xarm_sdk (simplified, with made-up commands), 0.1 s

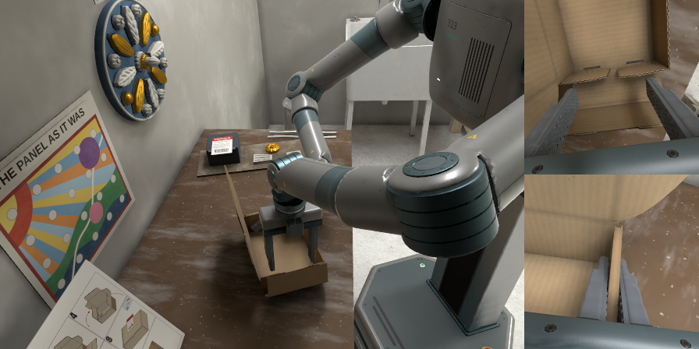R 620 -122 26, 83 -2 -55, -2 -100 0, 9. L 573 112 120, 3 0 -100, -100 2 -3, 88. Base. Camera 709 668 820, -13 -78 -61, -97 24 -10
right.set_servo_cartesian([619.5, -122.1, 26.3, 179.9, -56.4, -1.0])
right.set_gripper_position(62)
left.set_servo_cartesian([573.3, 112.2, 120.1, -178.1, -0.1, -91.2])
left.set_gripper_position(583)
base.move(0.0, 0.0, 0.0)

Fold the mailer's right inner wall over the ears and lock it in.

right.set_servo_cartesian([622.4, -121.9, 9.4, 179.9, -59.9, -1.0])
right.set_gripper_position(53)
left.set_servo_cartesian([575.2, 112.2, 118.8, -178.2, -0.1, -91.2])
